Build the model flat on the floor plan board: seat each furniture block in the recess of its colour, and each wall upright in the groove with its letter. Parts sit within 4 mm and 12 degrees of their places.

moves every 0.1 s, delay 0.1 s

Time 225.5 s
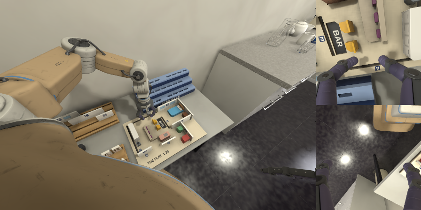C552 R596593257500600500412500548126t500426646i500574647e626506217 L476639343503600493404501471037t500527646i500473646e425542342 E529552

L437499502501523501500
L438499501501523501500
L437499501501524500500
L438499501501523500500e456492477
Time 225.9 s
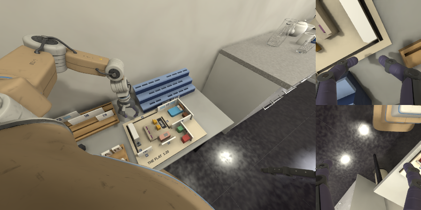C552 R596593257500600500412500548126t500426646i500574647e626506217 L453639344500600494400500500037t500527646i500473646e409541337 E529552

L438499501502523500500
L437498502502524500500
L437499501501524501500
L438499501502523501500
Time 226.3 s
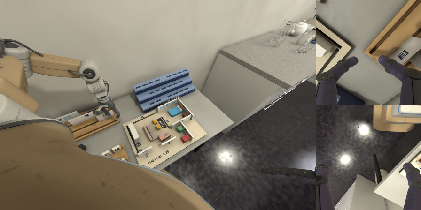C551 R596594257500600500412500548126t500426646i500574647e626507217 L426639345499600496406501534037t500527646i500473646e389539325 E529552

L438498501502523500500
L438498501502524500500
L438498501501524500500
L439499501501523500500
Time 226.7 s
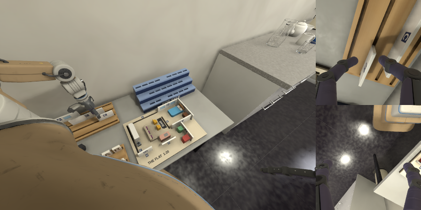C551 R596594258500600500412500548126t500426646i500574647e627507217 L400639346499600498423501563037t500527646i500473646e377539310 E529552

L449499501502520500500
L459498501502516500500
L472497501501511500500
L483498500500507500500
